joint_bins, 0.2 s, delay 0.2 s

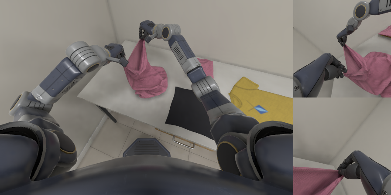R joints 7 67 -42 56 56 -39 -14, 740 33 1062, 45 36 -82, 64 51 57, 0, tips 13 43 125, 21 49 125, 6 52 126, -12 47 122, -28 49 109. L joints 48 69 -68 121 39 -80 46, 511 124 1063, 33 -9 -94, -91 22 -34, 0, tips 14 -61 119, 23 -50 126, 5 -41 122, -12 -47 122, -28 -49 109. Torso joints 565. Base. Head 0 60. Camera 101 1 1409, 50 0 -87, 0 -100 0

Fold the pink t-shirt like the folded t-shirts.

128 128 128 128 128 128 128 0 128 128 128 128 128 128 128 128 128 128 128 128 128 128 128 127 128 128 128 128 128 128 0 128 128 128 128 128 128 128 128 128 128 128 128 128 128 128 128 128 128 128 128 128
